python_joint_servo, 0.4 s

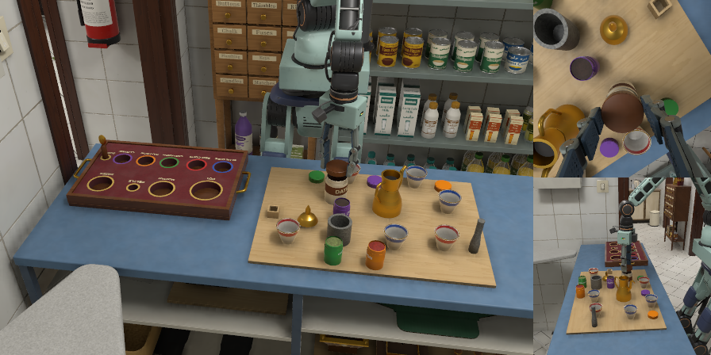R joints -23 31 -15 105 11 45 25, 507 89 121, 1 0 -100, -40 -92 0, 57. Torso joints 418. Base. Camera 1681 76 904, -81 -11 -58, -14 99 0
arm.servo_j([-0.398, 0.550, -0.270, 1.824, 0.197, 0.788, 0.438])
arm.gripper.move(0.057)
torso.move(0.418)
base.move(0.000, 0.000, 0.000)

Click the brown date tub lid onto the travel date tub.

arm.servo_j([-0.393, 0.569, -0.264, 1.827, 0.203, 0.766, 0.433])
arm.gripper.move(0.045)
